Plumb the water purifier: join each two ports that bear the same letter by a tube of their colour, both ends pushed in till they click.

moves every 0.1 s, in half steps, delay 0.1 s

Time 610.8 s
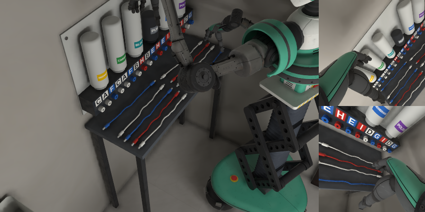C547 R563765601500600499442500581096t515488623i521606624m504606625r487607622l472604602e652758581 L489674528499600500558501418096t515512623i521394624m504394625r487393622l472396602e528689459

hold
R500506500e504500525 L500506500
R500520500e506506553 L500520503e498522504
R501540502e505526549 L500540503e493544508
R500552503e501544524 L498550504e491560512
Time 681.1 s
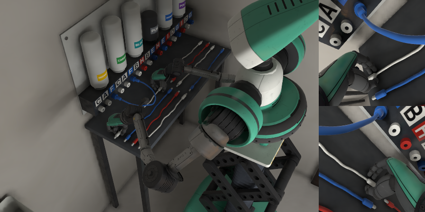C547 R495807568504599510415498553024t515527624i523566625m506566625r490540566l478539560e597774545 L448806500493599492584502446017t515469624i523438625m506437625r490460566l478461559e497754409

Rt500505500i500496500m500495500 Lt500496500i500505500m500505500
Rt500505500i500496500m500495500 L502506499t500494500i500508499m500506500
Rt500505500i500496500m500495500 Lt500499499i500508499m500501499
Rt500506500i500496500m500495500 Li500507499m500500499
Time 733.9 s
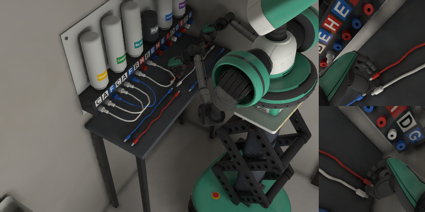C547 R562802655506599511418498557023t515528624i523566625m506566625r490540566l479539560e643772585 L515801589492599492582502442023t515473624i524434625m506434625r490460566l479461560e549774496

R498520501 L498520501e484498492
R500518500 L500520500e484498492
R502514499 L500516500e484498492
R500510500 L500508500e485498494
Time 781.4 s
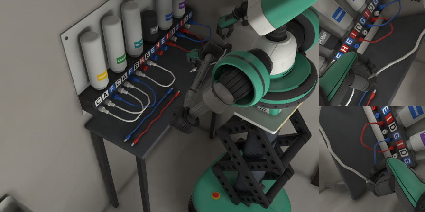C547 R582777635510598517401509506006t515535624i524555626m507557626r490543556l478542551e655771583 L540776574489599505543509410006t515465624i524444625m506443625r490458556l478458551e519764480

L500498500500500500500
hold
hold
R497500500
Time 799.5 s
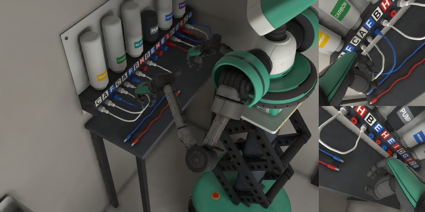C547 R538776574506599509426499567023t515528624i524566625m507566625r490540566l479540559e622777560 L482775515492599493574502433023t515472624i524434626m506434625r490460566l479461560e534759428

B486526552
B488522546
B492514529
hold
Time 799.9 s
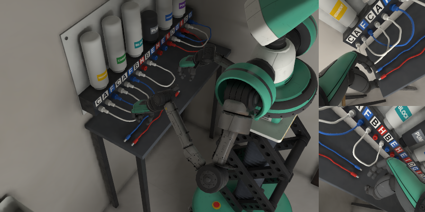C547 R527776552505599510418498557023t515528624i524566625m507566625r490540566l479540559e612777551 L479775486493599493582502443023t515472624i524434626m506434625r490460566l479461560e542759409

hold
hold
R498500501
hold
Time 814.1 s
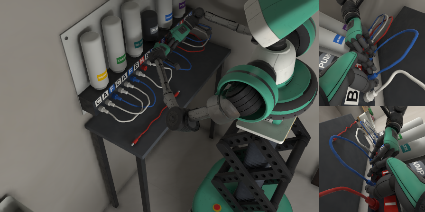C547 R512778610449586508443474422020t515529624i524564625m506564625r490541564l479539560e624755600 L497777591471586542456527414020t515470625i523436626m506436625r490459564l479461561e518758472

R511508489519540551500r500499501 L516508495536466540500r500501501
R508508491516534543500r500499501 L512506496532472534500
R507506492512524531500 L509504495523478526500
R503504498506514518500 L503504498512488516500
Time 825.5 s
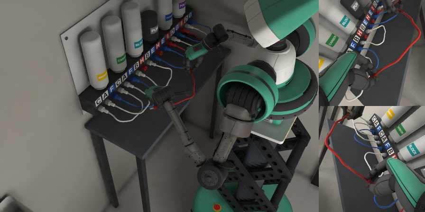C547 R532769563487599506404489475006t515534625i523555625m507556626r490542556l478542551e632761593 L494768508490599510517511402006t515465624i524444626m506443626r490457556l478458551e541768422

R455494591498452507500 L487496642508550501500e422488612
R451496587499450508500 L484498642508550501500e434480620
R447500582499450508500 L484500642510550503500e445472624
R444504574499448508500 L484504642510550503500e453464628
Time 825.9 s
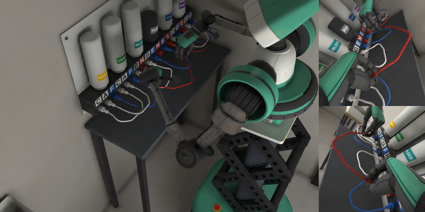C547 R522767582482598499418484445006t515534625i523555625m507556626r490542556l478542551e626755599 L492766536494598517482516403006t515465624i524444626m506443626r490457556l478458551e524765444

R445514563501450507500 L487514632508548504500
R452534553501456507500 L492534616508544504500
R464548538501468504500 L495546588505534503500
R477546526500482503500 L495544555504520502500e489472544
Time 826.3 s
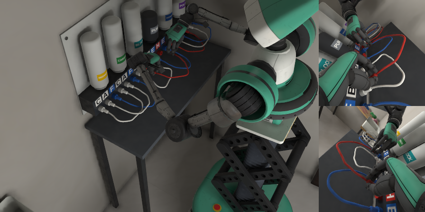C547 R511770594478597492442480421006t515535625i523555625m507556626r490542556l478542551e610750600 L489770562500597523451520415006t515465624i524444626m506443626r490457556l478458551e517758467

R488530514501492502500 L494528528e487480515
R497514505 L495514509501502502500
hold
hold
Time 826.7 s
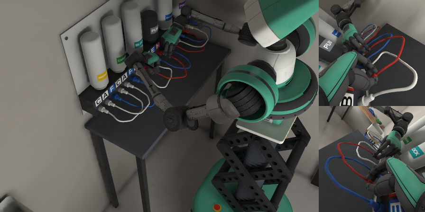C547 R508777598478597489450479416006t515535625i523555625m507556626r490542556l478542551e605749599 L488776570501597524444521420006t515465624i524444626m506443626r490457556l478458551e515754473

hold
R494500502500498500500 L495500504499502498500
R490500503 L489498506
R487500505 L486498508499502498500
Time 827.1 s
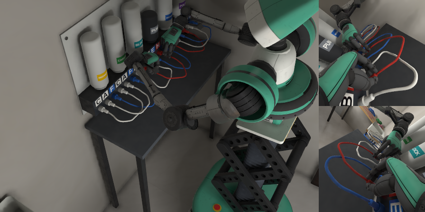C547 R507777598478597490450479416006t515535625i523555625m507556626r490542556l478542551e605749599 L488776570502597524443521421006t515465624i524444626m506443626r490457556l478458551e515753473

R491502507 L489498509
R491500507 L491498507
R492498506 L492498506
hold
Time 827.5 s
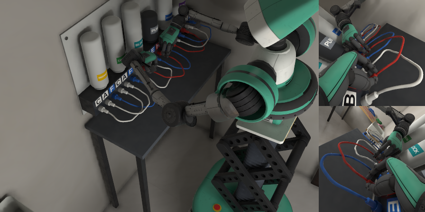C547 R505778600478597489450479416006t515534625i523555626m507556626r490542556l478542551e602748599 L485776572503597523442521421006t516464624i524444626m506443626r490457556l478458551e514751476

hold
R496500501
hold
L496500501
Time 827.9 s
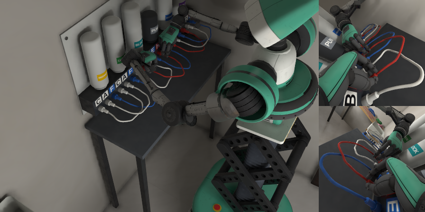C547 R505777600478597489450480416006t515535625i523555626m507556626r490542556l478542551e601747598 L485776572503597523442521421006t516464624i524444626m506443626r490457556l478458551e514750477

hold
hold
R498500504 L496502501
R497500505 L493502501
R493500508 L490502503
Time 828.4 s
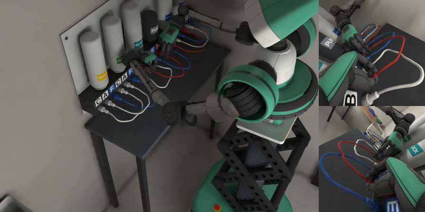C547 R505777600478597489450480416006t515535625i523555626m507556626r490542556l478542551e601747598 L485776572503597523442521421006t516464624i524444626m506443626r490457556l478458551e514750477

R492500509 L485500504
R491500512 L484502502
R490500513 L482502504
R487502510 L485502507
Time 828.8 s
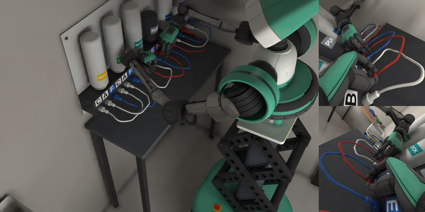C547 R505777600478597489451479415006t516535625i524556626m507556626r490542556l478542551e600747598 L485776572503597523442521421006t516464624i524444626m507443626r490457556l478458551e513749478

R487504505 L486502508
R489502506 L489502506
R493500508 L488502504
R497500505 L492502503
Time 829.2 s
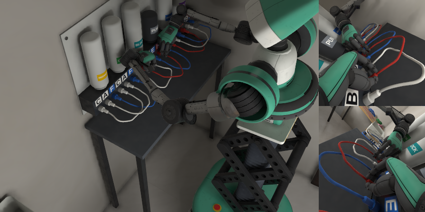C547 R504777601478597489451480415006t516535625i524556626m507556626r490542556l478542551e598746598 L484776572503597524442521421006t516464624i524444626m507442626r490457556l478458551e513749479

R498502501 L498502501
R500502500
hold
L497500500500500500500
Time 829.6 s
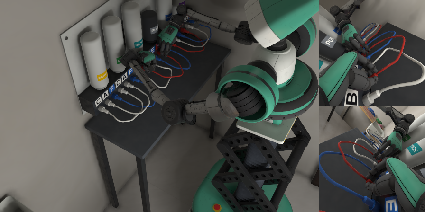C547 R504777600478597489451480415006t516535625i524556626m507556626r490542556l478542551e599747598 L484776572503597524442521421006t516464624i524444626m507442626r490457556l478458551e513749478

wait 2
Rt501521492i498490496m499489495r500501501l500500501 L496500501t501481493i498511496m499511495r500500501l501501501
R497500502t500511496i499497498m499496497r500499502l501498502 L494500502t500490497i499503498m499504498r500502503l500501501
Rt499499499i500505499m499504499r500499505l500499504 Lt499502499i500495499m500497499r500503505l501502504
R497500502501500502500t499495500i500507500m500507500r500498508l500498505 L496500501501498502500t499506500i500493499m500494499r500502509l500502505
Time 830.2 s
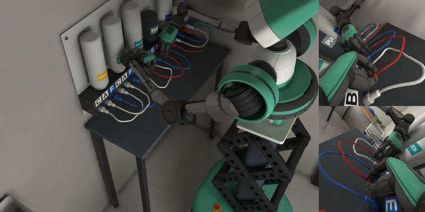C547 R504777601478597490450480416007t516535625i524557626m507557626r490541558l478541552e599747598 L484776572503597524442521421007t516464624i524443626m506442626r490458558l478459551e513749478

R500502500507506509500t499494500i500507500m500507500r500499507 L498500501505494509500t499506500i500493499m500494499r500501507l500502505e499512476
R505502496515512519500m500504500 L504500499510488520500i500496500m500496500l500501505
R511502491523520530500t500498500i500501500r500500502l501500502 L512502496517480535500m500499500r500500502l500501504
R516500488532526541500 L518502491524472547500l500500504
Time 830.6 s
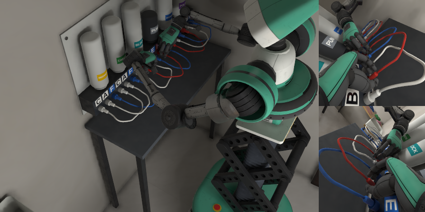C547 R504778601469595498448481417020t515529624i524564625m506564625r490540565l478539557e604750598 L483776573492596528445520419019t515470624i524436625m506436625r490460565l479461558e513752474

R517502486536528546500t500501500l501500502 L521502488529470553500l500500502
R516504485537530547500 L521502491529470553500i500501500l500499500
R512506486536530546500 L518506494529470553500
R510508487536528546500l500500501 L516508495528470552500
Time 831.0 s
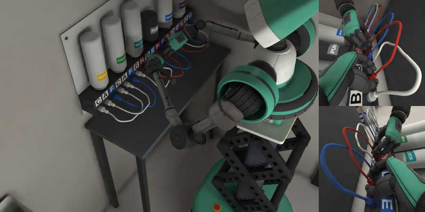C547 R506778599445578528437483425019t515530624i524564625m506564625r490540566l479539559e624759596 L486776571453579539456518412019t515471624i524436625m506436625r490460566l479461560e521764458

R509506488530522538500 L515506496523476543500
R508504491522516528500 L510504497517482532500
R502502496512510516500 L503502498509490518500
hold
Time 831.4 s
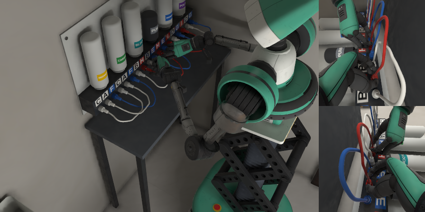C547 R507778598434557550431480431019t515530624i524564625m506564625r490540566l479539560e636766587 L487777570428557541465521409019t515471624i524437625m506436625r490460566l479461560e535772452

R498500501
hold
hold
R500498497t500505500i500495500m500495500 L501500502t500496500i500504500m500504500
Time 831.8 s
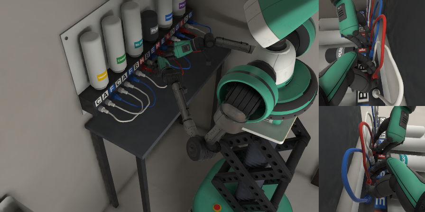C547 R507778598434555551430480431019t515530624i524564625m506564625r490540566l479539560e637767585 L487777570427555540465520409019t515471624i524437625m506436625r490460566l479461560e537773452

R499496496 L501502502
Rt500505500i500495500m500495500 Lt500496500i500504500m500504500
Rt500505500i500495500m500495500 Lt500496500i500504500m500504500
Rt500505500i500495500m500495500 Lt500496500i500504500m500504500
